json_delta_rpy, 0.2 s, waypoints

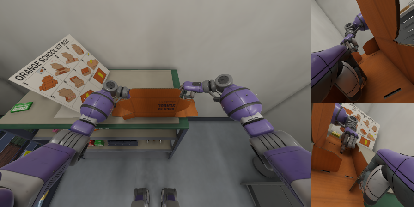R 525 -146 926, 6 39 -92, 36 85 39, 0, tips 21 44 80, 17 48 125, 6 44 74, -10 40 66. L 492 39 900, 1 -51 -86, -2 86 -51, 0, tips 22 -44 81, 17 -48 125, 6 -44 75, -10 -40 66. Base. Head 0 52. Camera 122 1 1383, 62 0 -79, 0 -100 0

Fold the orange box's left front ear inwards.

{"right": {"position": {"x": -15.5, "y": 18.7, "z": 2.8}, "rotation": {"roll": -1.6, "pitch": -3.2, "yaw": 5.0}, "thumb": {"thumb_x": 0.1, "thumb_y": 0.6, "thumb_z": -0.2}, "index": {"index_x": -0.5, "index_y": 0.0, "index_z": 0.0}, "middle": {"middle_x": 0.0, "middle_y": 0.0, "middle_z": -0.1}, "ring": {"ring_x": 0.0, "ring_y": 0.0, "ring_z": -0.1}}, "left": {"position": {"x": -0.4, "y": -2.3, "z": -8.4}, "rotation": {"roll": 0.6, "pitch": 0.2, "yaw": 0.0}, "thumb": {"thumb_x": 0.0, "thumb_y": -0.1, "thumb_z": 0.0}, "index": {"index_x": -1.7, "index_y": -5.2, "index_z": 1.3}, "middle": {"middle_x": 0.0, "middle_y": 0.0, "middle_z": -0.1}, "ring": {"ring_x": 0.0, "ring_y": 0.0, "ring_z": -0.1}}, "base": {"forward": -0.2, "left": 0.0, "turn_left": 0.0}, "head": {"pan": 0.2, "tilt": -0.1}}
